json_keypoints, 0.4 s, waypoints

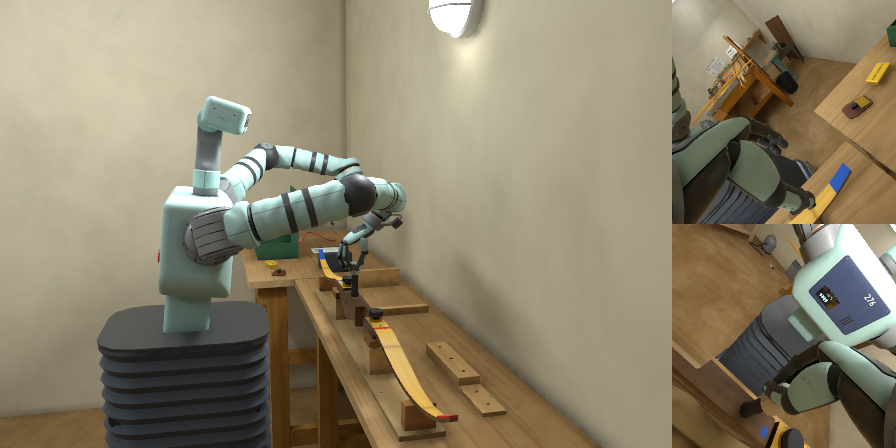R 410 -31 190, -1 0 -100, -100 0 1, 4, tips 24 35 101, 17 49 104, 3 54 105. L 409 473 219, 1 1 -100, 100 -1 1, 58, tips 13 -4 105, 17 -74 105, 3 -75 106. Base. Camera 88 -1504 583, 18 97 -18, 98 -19 -1
{"right": {"points": [410.9, -31.1, 309.8, 422.3, -31.2, 189.7, 398.1, -31.2, 189.9], "thumb": [24.3, 34.7, 101.4], "index": [17.5, 49.1, 104.1], "middle": [2.9, 53.8, 104.9]}, "left": {"points": [407.8, 472.6, 338.8, 448.1, 472.8, 219.2, 369.9, 473.8, 218.5], "thumb": [13.0, -3.7, 104.6], "index": [17.2, -74.1, 105.2], "middle": [3.0, -74.9, 105.7]}, "base": [0.0, 0.0, 0.000]}

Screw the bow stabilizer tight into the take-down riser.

{"right": {"points": [410.6, -29.1, 309.6, 422.6, -29.0, 189.6, 398.4, -29.3, 189.6], "thumb": [16.4, 31.6, 102.6], "index": [17.7, 48.6, 103.9], "middle": [3.8, 50.7, 103.7]}, "left": {"points": [407.7, 474.2, 338.1, 448.3, 473.9, 218.6, 369.9, 475.6, 217.7], "index": [17.2, -73.8, 105.1], "middle": [3.0, -75.0, 105.7]}, "base": [0.1, 0.7, 0.000]}
